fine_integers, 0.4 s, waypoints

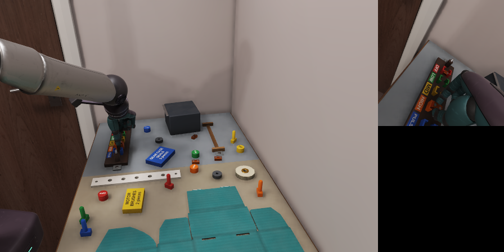R 240 449 41, -5 -1 -100, -25 97 0, 1, tips 15 35 125, 16 58 126, 7 45 65, -10 42 58, -22 41 52. Base. Camera 605 -289 483, -16 88 -45, 99 17 -3
24023,44896,4114,3963,-30600,80,103,1490,3508,12467,1579,5752,12576,684,4469,6466,-1039,4235,5778,-2187,4149,5250,0,0,0

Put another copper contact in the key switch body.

24017,44934,4597,3967,-30600,87,0,1608,4329,12249,1681,5005,12381,681,4472,6458,-1055,4253,5765,-2128,4062,5311,-15,9,0
